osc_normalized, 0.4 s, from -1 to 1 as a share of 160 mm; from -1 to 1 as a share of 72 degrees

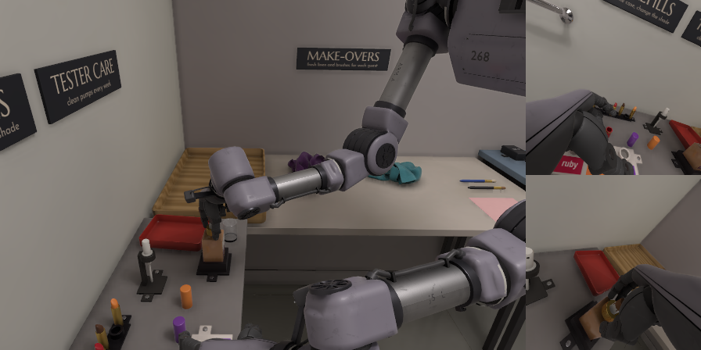R 539 -296 111, 0 0 -100, 0 -100 0, 39, tips 15 20 124, 23 74 125, 5 74 125, -11 40 66, -27 38 60. L 623 26 147, -11 -81 -58, -99 14 0, 54, tips 15 0 124, 25 -93 126, 5 -43 74, -11 -40 66, -27 -38 59. Base. Camera 710 364 574, -38 -82 -43, -91 41 2

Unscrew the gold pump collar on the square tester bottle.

[-0.004, -0.003, 0.006, -0.001, -0.001, -0.537, 0.18, 0.000, 0.000, 0.000, 0.000, 0.000, 0.000, 0.000, 0.000, 0.000, 0.000, 0.000, 0.000, 0.000, 0.000, 0.000, 0.000, 0.000, 0.000, 0.000, 0.000, 0.000, -0.12, 0.000, 0.000, 0.000, 0.000, 0.000, 0.000, 0.000, 0.000, 0.000, 0.000, 0.000, 0.000, 0.000, 0.000, 0.000, 0.000, 0.000, 0.000]
